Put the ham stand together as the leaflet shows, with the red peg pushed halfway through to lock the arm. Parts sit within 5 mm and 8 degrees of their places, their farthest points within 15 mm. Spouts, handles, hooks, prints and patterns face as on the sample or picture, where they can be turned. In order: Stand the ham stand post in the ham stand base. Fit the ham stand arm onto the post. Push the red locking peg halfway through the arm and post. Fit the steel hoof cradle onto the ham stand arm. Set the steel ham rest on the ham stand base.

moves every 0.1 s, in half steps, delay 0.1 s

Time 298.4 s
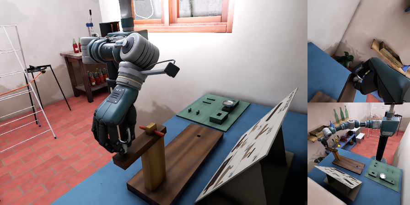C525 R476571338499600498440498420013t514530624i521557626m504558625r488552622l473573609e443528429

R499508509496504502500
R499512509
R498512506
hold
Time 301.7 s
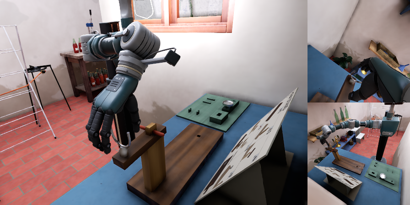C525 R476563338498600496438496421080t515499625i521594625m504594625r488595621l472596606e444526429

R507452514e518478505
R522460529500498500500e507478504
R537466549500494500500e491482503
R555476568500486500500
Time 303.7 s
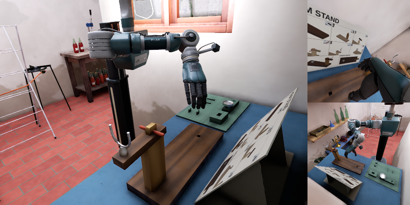C525 R536578411500600498508498400080t515499625i521594625m504594625r488595621l472596606e450524430

R567542586501474498500e557508509
R566542588501474498500e557506512
R566540588501474498500e564508516
R566542588500474500500
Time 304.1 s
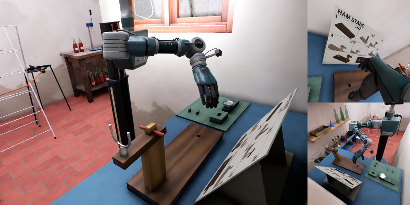C525 R551588429500600499526499404080t515499625i521594625m504594625r488595621l472596606e462526432

R566540588500472500500
R566540588502474501500
R568538589502478501500e574520533
R568538589500482500500e577520540
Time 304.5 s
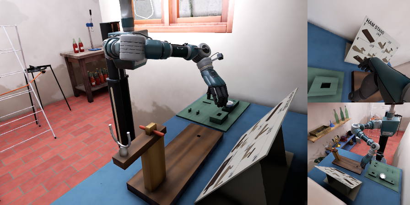C525 R565596447499600500544500410080t515499625i521594625m504594625r488595621l472596606e477530436

R568538589501484498500e574518545
R565536587501488498500
R561534585
R557530577498496499500
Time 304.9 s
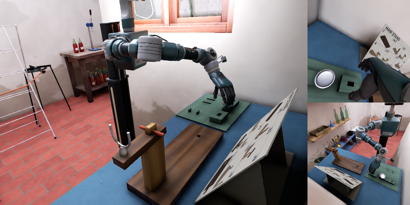C525 R579604465500600501553501415080t515499625i521594625m504594625r488595621l472596606e492533446

R549526567e555522551
R538518552e544514546
R528514541e533514537
R519510529e523510527
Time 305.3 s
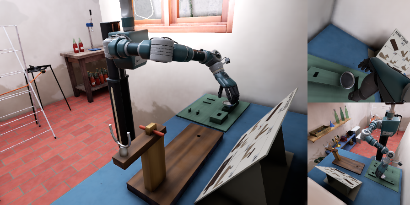C525 R589610477500600500554500416080t515499625i521594625m504594625r488595621l472596606e505538457

R512502518e513504516
R505504511
R503500507
hold
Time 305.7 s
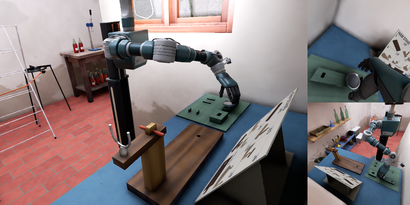C525 R591611480500600500554500416080t515499625i521594625m504594625r488595621l472596606e508539460

hold
hold
hold
R499500502
R500500500
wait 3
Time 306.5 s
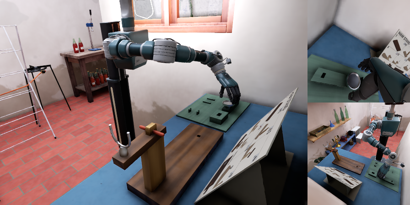C525 R591611480500600500554500416080t515499625i521594625m504594625r488595621l472596606e508539461

R499510502t500504500i500494500m500494500r500494500l500498501
R499520502t500510500i500489500m500489500r500489500l500493503
R501528503t500510500i500488500m500488500r500488500l500491503
R501526503t500510500i500488500m500488500r500488500l500489502
R499518502t500509500i500495500m500495500r500495500l500488500
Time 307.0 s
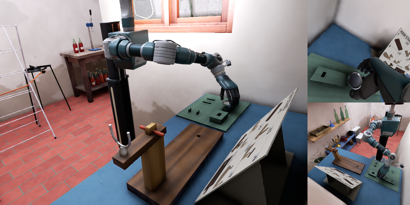C525 R591614480500600500554500416062t515507625i521584625m504584625r488584621l472590609e508542461

R499508502t500509500i500495500m500495500r500495500
Rt500501500i500498500m500499500r500495500
Rt500506499i500494499m500498499l500497500
Rt501514498i500491499m500496499
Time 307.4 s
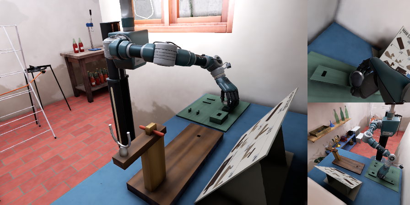C525 R591617480500600500554500416051t515512625i521578625m504578625r488576622l472578609e508543461

Rt501515498
Rt501518498i499489499m500493500r500497500l500497500
Rm500493499r500496500l500496500
hold
Ri500489498
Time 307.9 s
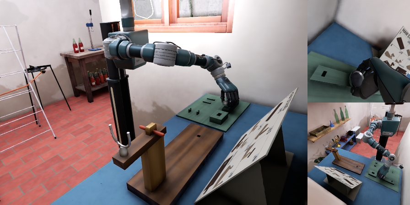C525 R591617480500600500554500416049t515513624i521577626m504577626r488571622l472573609e508543461

hold
hold
R499492504
R499478504
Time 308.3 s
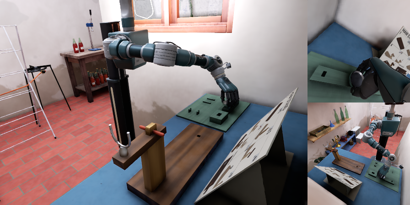C525 R591617480500600500554500416049t515513625i521576625m504576625r488570622l472572609e508543461

R499460504500500500500
R497448501
R495450497e494470494
R490458491e491474489
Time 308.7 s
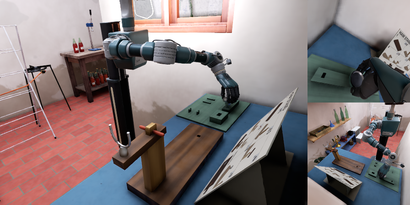C525 R591610480500600500554500416049t515513625i521576625m504576625r488570622l472572609e508540460

R475470473e476482472
R459478450e458482455
R444484429e441484441
R434486419e428490435
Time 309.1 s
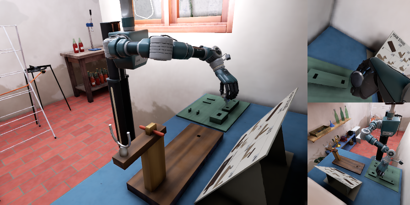C525 R587604474500600500554500416049t515513625i521576625m504576625r488570622l472572609e502535455

R429490416e418488435
R426496416e416492441
R424498415e413496446
R423500417e410500451
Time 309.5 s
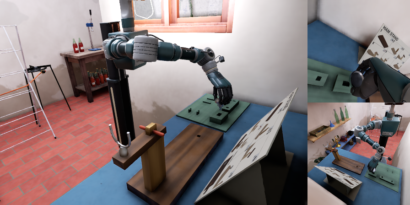C525 R572602457500600500554500416049t515513625i521576625m504576625r488570622l472572609e486532441

R419508419e410504459
R420512422e406510464
R426516424e409514470
R433518428e422514479
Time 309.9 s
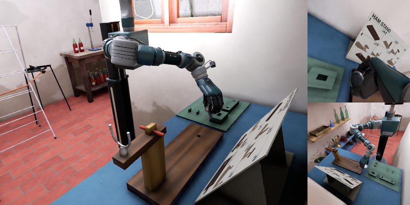C525 R556604439500600500554500416049t515513625i521576625m504576625r488570622l472572609e466533432

R443518438e437510486
R454516447e446510490
R466512460e458506494
R475510469
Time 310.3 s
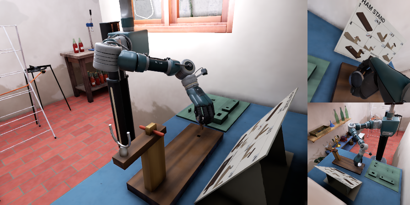C525 R544608425500600500554500416049t515513625i521576625m504576625r488570622l472572609e452535429

R485506483
R490502491
R495500497
hold
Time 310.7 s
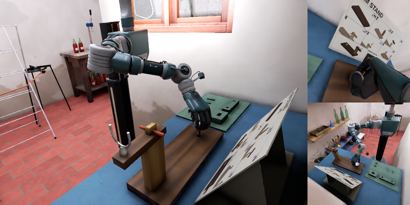C525 R540610420500600500554500416049t515513625i521576625m504576625r488570622l472572609e448536428

hold
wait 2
R498498503
R496500502
R499506502
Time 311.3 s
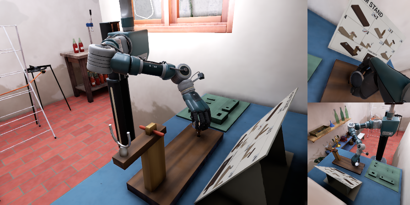C525 R540610420500600500554500416049t515513625i521576625m504576625r488570622l472572609e447536428

R503510502
R505512503
R501510503
R499506502
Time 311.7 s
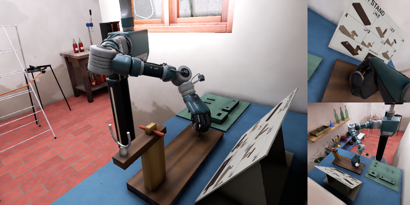C525 R540612420500600500554500416049t515513625i521576625m504576625r488570622l472572609e448537428

hold
R499498502
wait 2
R498506503
R498516503
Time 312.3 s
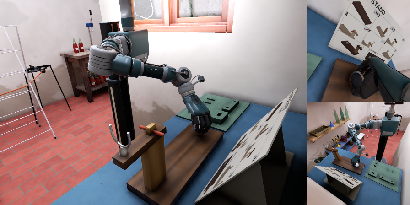C525 R540613420500600500554500416049t515513625i521576625m504576625r488570622l472572609e448538428

R499520502
R501516503
R499510504
R499504504
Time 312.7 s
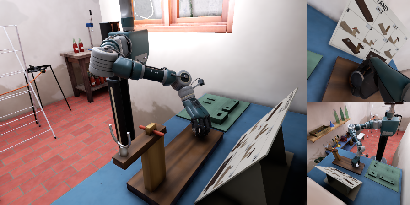C525 R540617420500600500554500416049t515513625i521576625m504576625r488570622l472572609e449539428

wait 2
Rt501509499i499495499m500497499
Rt501500500i500499500m500499500
Rt500499500i500501500m500501500r500501500l500501500
R498498503t500499500i500501500m500502500r500502500l500502500
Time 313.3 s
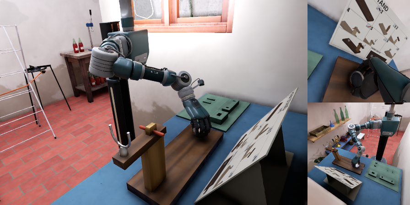C525 R540617420500600500554500416050t515512625i521577625m504577625r488570622l472572609e449539428

Rt500498500i500502500m500503500r500503500l500503500
Rt500497500i500503500m500503500r500504500l500504500
Rt500493500i500509500m500508500r500513500l500513500
R501496503t500492500i500511500m500510500r500515500l501516499
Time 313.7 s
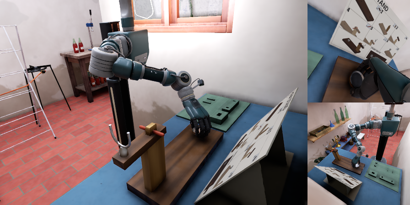C525 R540617420500600500554500416057t515509625i521580625m504581625r488574622l472576609e449539428

R501486503t500495500m500508500r500514500l501511499
R499470504
R497452505e488480499
R493440507l500501500e486474500
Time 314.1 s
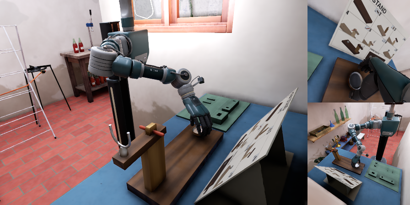C525 R540614420500600500554500416073t515503625i521590625m504590625r488590622l473590609e448539428

R482428517t500501500l500502500e476472500
R468426529e461474500
R454422539l500501500
R447426546
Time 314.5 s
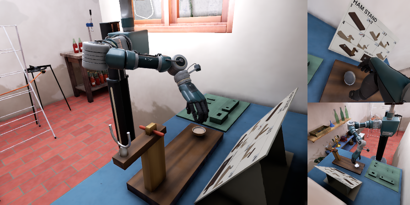C525 R535599424500600500554500416072t515503625i521590625m504590625r488591622l473591609e443533428

R453442541
R467458531
R483478518
R493488510
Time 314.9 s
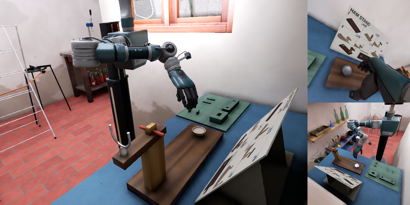C525 R527588431500600500554500416072t515503625i521590625m504590625r488591622l472592608e434530429

hold
hold
R499498502
hold
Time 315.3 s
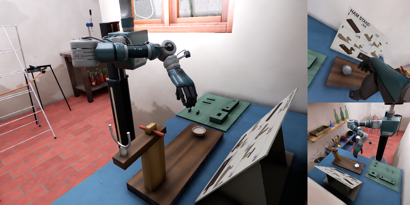C525 R526587432500600500554500416072t515503625i521590625m504590625r488591622l472592608e433530429

hold
hold
hold
hold
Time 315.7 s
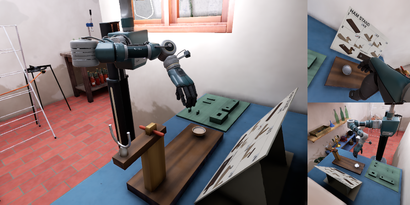C525 R526587432500600500554500416072t515503625i521590625m504590625r488591622l472592608e433530429

hold
hold
hold
hold
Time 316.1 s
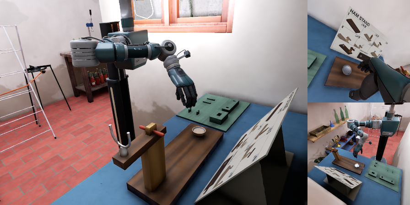C525 R526587431500600500554500416072t515503625i521590625m504590625r488591622l472592608e433530429

done
